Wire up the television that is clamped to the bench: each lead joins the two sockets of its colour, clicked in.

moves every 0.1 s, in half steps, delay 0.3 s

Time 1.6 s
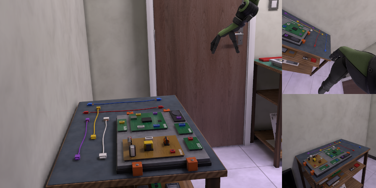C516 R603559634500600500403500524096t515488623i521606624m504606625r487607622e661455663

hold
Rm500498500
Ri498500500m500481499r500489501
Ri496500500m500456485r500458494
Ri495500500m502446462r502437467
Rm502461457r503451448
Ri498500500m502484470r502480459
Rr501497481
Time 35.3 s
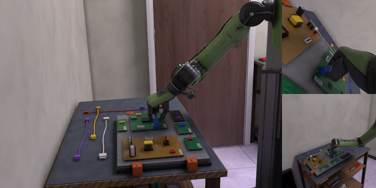C516 R511609538489594531401493485008t515530624i515560626m507545562r490543556e560575597

R494504495492518499500
R496504496492520499500t510531487
R500504496490524499500
R502506496492514499500
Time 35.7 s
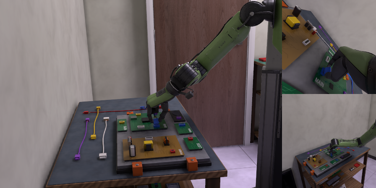C516 R510609537492595529400493493007t511530624i515560626m507545562r490543556e560575596

R503506494498496502500t512531487
R502504498502488502500t507532487i507465483
hold
hold
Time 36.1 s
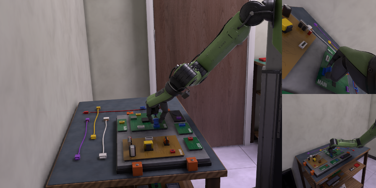C516 R511610536495597525400494504008t514530624i515560626m507545562r490543555e560576594

hold
hold
hold
hold
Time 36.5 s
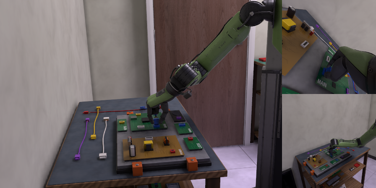C516 R511610536493597525400493500008t514530624i515560626m507545562r490543556e560576594

hold
R498502500500502500500
R496502502498508500500
R496504502496512500500
R500504502496514500500t505534486i507465482
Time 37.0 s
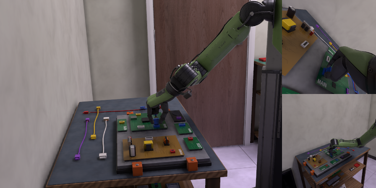C516 R511610536493597525400493500008t514530624i515560626m507545562r490543556e560576594

R502504502498506500500
R506506501504488500500
R506506499508472501500
R504506496512464501500
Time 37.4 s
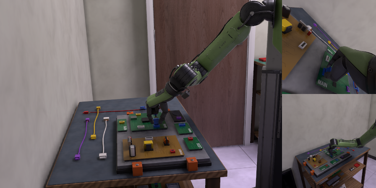C516 R510610536495597523401493508008t514530624i516560626m507545562r490543556e560576593

R500506498508474501500
R496506500502494500500
R494506501496514498500
R496506502492524497500
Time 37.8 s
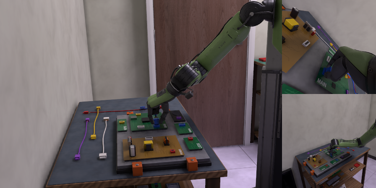C516 R511610536490596527401492490008t514530624i516560626m507545562r490543556e560576597

R498506502494518497500
R500506502500502500500
R500506502502492500500
hold
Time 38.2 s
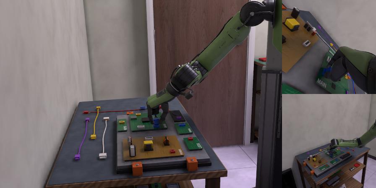C516 R511610536492596526400493497008t513529624i516559626m507545562r490543555e560576595

hold
Rt506538483i508461478
R498506500496508500500t510553467i513448460m500500501r500500501
R496508500492520499500t511556462i514446454
